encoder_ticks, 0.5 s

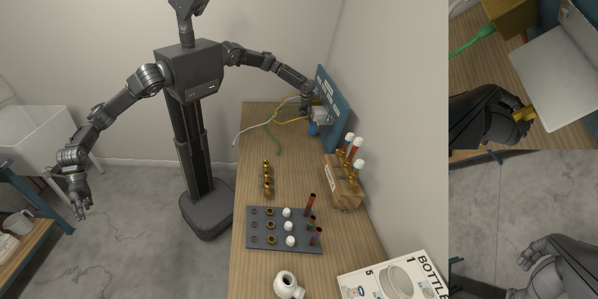R joints -47 42 59 104 60 -59 145, 303 -654 1116, 94 -10 -32, -33 -34 -88, 33, tips 13 16 104, 20 62 105, 6 62 105, -8 34 56, -18 33 50. L joints -15 70 0 84 69 -67 144, 391 559 991, 59 -27 -76, 62 -46 64, 0, tips 14 -43 100, 20 -47 104, 4 -35 99, -8 -35 51, -18 -34 43. Torso joints 927. Base. Camera 922 -495 1723, -60 45 -66, 63 77 -5
1514,2522,2714,3234,2730,1375,3698,33,13,16,104,20,62,105,6,62,105,-8,34,56,-18,33,50,1879,2844,2048,3004,2828,1282,3681,0,14,-43,100,20,-47,104,4,-35,99,-8,-35,51,-18,-34,43,927,0,0,2048

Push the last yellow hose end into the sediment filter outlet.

1514,2522,2712,3243,2722,1372,3708,33,13,16,104,20,62,105,6,62,105,-9,34,56,-18,33,50,1965,2825,2004,2943,2821,1264,3639,0,20,-76,73,15,-25,92,4,-25,92,-8,-35,50,-18,-34,43,928,0,0,2048
